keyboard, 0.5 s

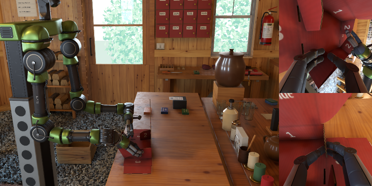R -2 787 1388, 79 61 2, 2 0 -100, 0, tips 0 -6 143, 12 8 145, -12 8 147. L -68 778 1593, 9 64 -76, -11 -75 -65, 7, tips 0 13 146, 12 -11 146, -12 -11 147. Base. Camera 1650, 0 30 95, 100 1 0

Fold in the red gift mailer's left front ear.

L> d6 r5 w61 q4 l3 x2 thumb 0 -1 0 middle 0 1 0
